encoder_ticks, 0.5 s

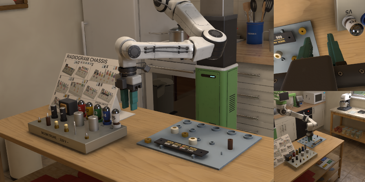R joints -72 64 91 104 -64 -95 -30, 734 109 151, 1 0 -100, -2 -100 0, 33. Torso joints 519. Base. Camera 1754 1078 608, -71 -65 -27, -66 75 -5
1225,2775,3085,3237,1316,967,1703,33,519,0,0,2048

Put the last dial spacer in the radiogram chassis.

1012,2807,3126,3210,1295,1019,1921,33,519,0,0,2048
